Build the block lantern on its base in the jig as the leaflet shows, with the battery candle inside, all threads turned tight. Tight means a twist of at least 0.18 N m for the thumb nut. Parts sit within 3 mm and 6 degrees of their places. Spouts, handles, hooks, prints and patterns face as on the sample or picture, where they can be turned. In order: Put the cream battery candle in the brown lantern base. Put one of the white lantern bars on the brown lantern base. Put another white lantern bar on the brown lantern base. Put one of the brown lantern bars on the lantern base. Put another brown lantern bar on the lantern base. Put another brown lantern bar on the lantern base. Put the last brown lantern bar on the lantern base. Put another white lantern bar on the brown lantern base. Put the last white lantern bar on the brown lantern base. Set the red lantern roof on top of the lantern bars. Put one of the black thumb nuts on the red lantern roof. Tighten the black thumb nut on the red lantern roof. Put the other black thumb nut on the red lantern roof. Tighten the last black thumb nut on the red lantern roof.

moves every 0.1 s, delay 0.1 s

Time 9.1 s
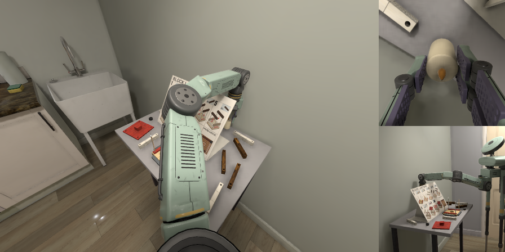C540 R557612398501600505401500515036e494550329 E509539

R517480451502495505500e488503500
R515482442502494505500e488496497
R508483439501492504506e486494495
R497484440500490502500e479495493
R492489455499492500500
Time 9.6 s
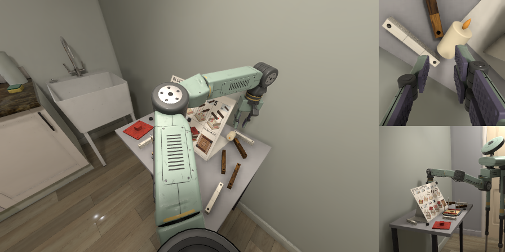C540 R563600370492599510400492504032e485547326 E509539

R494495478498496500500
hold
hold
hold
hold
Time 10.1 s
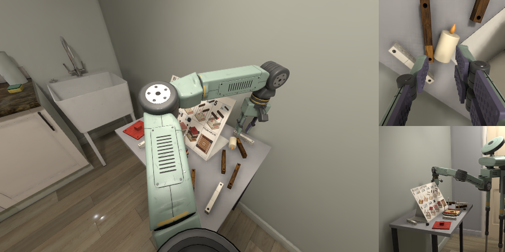C540 R561598361492599509400492498032e482546325 E509539

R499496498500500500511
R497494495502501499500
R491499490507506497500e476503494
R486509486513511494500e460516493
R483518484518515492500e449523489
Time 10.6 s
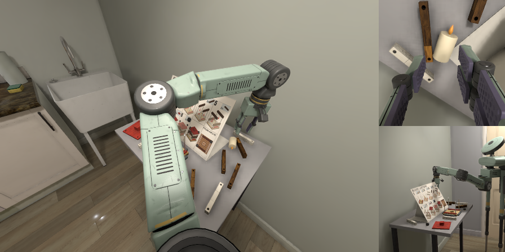C540 R560597360494599513400493501043e478546324 E509539

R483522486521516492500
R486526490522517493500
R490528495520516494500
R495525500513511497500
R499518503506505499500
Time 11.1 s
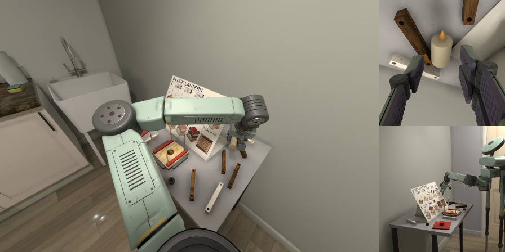C540 R552610354516587548405501530043e452558315 E509539

R501509503502501500500
hold
hold
hold
R501504503
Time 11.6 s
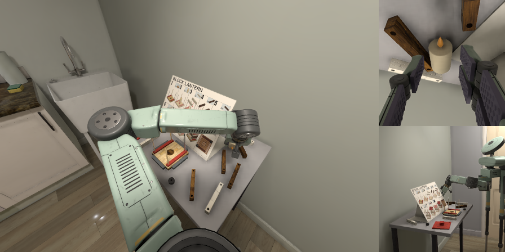C540 R552613355517585550405500532043e452559316 E509539

R502510506
R503515509
R503516510
R502515509500499500500
R502514508
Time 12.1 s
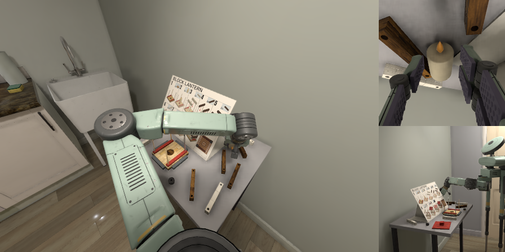C540 R553619358517585550405500532043e453562317 E509539

R502512507
R502510506
hold
hold
hold
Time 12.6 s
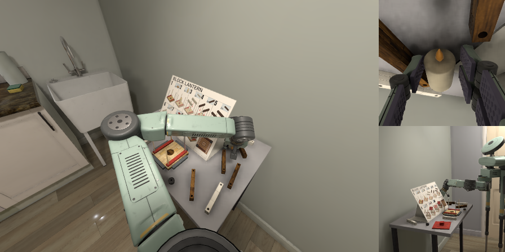C540 R554624361516585550405500531043e455565319 E509539

R500500500
R500500500500500500488
hold
hold
hold
hold
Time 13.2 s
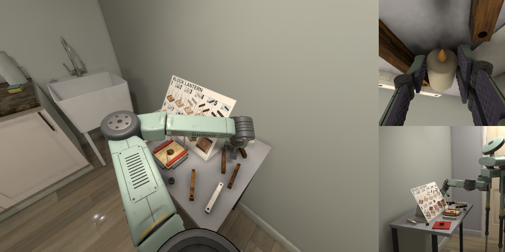C540 R554624361516585550405500531036e455565319 E509539

hold
R500499500500500500493
R500494500500500500504
R500486500
R500473497499501501500
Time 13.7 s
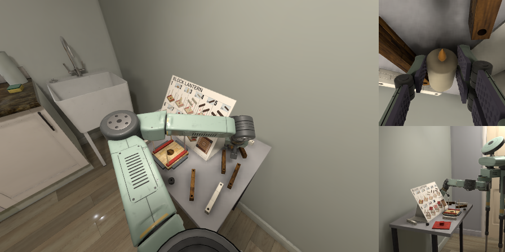C540 R554622361516585550405500531036e455564319 E509539

R499463493498501504500e504480497
R498461485493504511500
R498467477487507519500
R498476469483509523500
R498485465482509523500
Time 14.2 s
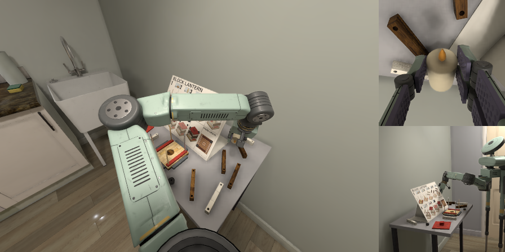C540 R553606354503592538409487539036e460552318 E509539

R497494463480510523500
R496499462479510523500
R494502463479510521500
R492504463479509520500
R487505465477509520500
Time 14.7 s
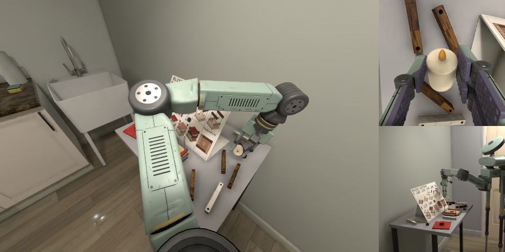C540 R551603335470595507426472561036e477544323 E509539

R481505468476509520500
R474505476476509518500e513501503
R469505484476508517500e510484495
R465505493474507517500e512472489
R464506499474506516500e517471488
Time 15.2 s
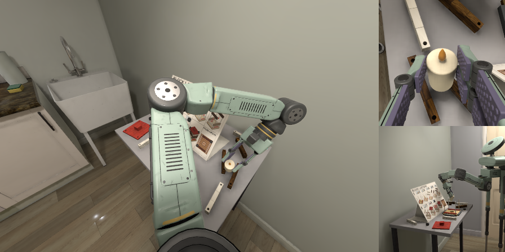C540 R537606322438574474447484583036e488541324 E509539

R464512503477505514500e517481492
R468517503481504510500e515493498
R479519502488503506500e508503503
R490517501e501510506
R497510501e498509505
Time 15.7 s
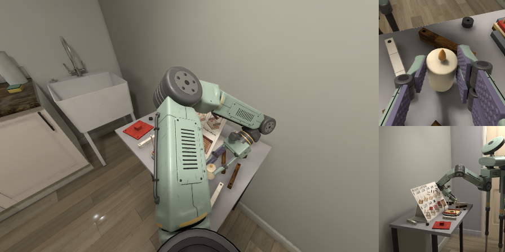C540 R524613323426553459453501588036e494537323 E509539

hold
R500500500
hold
hold
R500503500
R500506500
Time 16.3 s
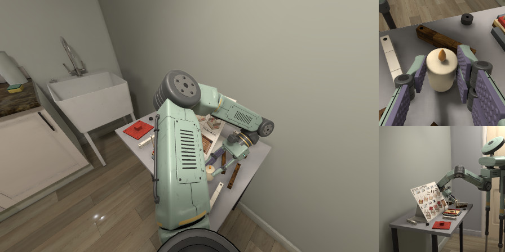C540 R523615323425553460453501588036e493539324 E509539

R500507500
R500506500e499509504
hold
R500502500500500500500
hold
